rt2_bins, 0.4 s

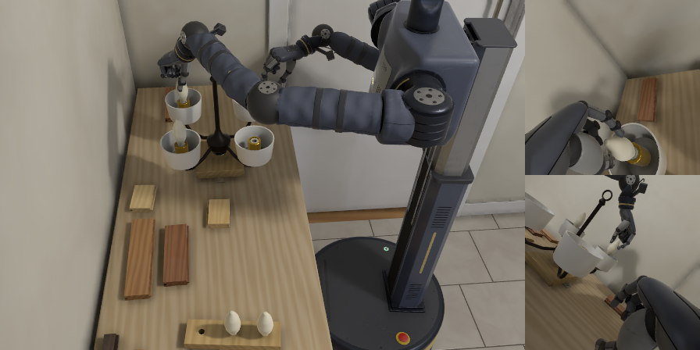R 393 -325 962, 47 24 -85, 76 38 53, 32, tips 15 14 124, 15 79 126, 6 44 74, -10 40 66, -21 39 60. L 652 -148 1064, 0 0 -100, -74 67 0, 4, tips -1 -34 124, 30 -61 125, 6 -45 70, -10 -42 61, -22 -41 56. Base. Camera 389 1093 1894, 2 -72 -69, -100 -3 0

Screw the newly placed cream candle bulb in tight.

0 128 128 128 128 128 128 170 128 128 128 128 128 128 128 128 128 128 128 128 128 128 128 128 128 128 128 128 128 212 135 135 128 122 121 128 128 128 128 128 128 128 128 128 128 128 128 128
